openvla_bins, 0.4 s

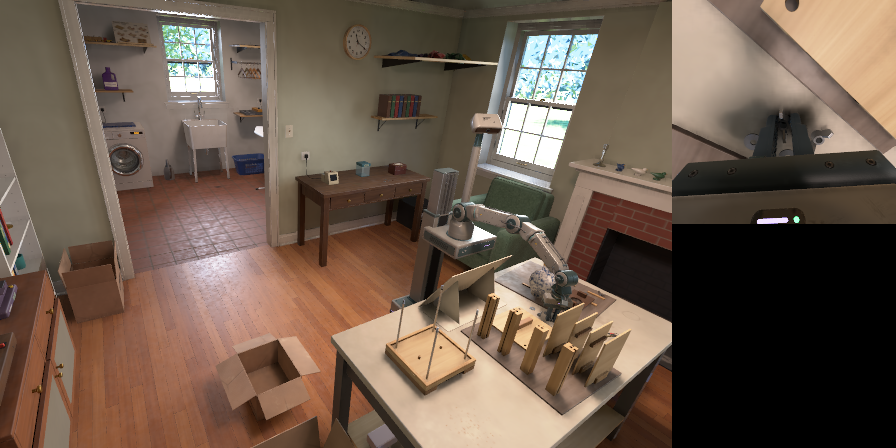R 1007 444 1672, -6 91 41, -96 -17 23, 16. Base. Camera 1062, 5 -91 -42

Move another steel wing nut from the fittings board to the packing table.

128 131 129 128 128 128 0 128 128 128
